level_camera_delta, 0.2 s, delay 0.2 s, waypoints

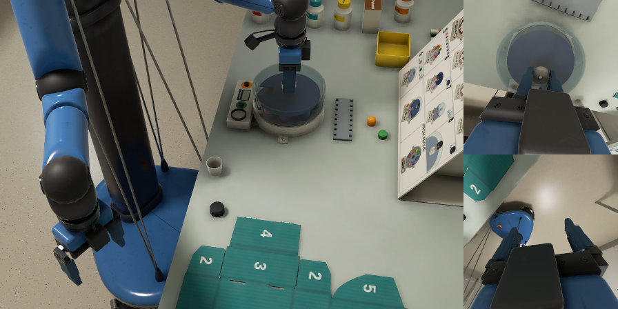R -297 969 624, 0 100 0, -66 0 -75, 94. L 84 1013 1127, 0 100 0, -6 0 -100, 32. Base. Camera 1113, -4 75 66, 100 5 0

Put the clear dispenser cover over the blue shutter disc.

R500500500 L500506500500500500513 B500500500
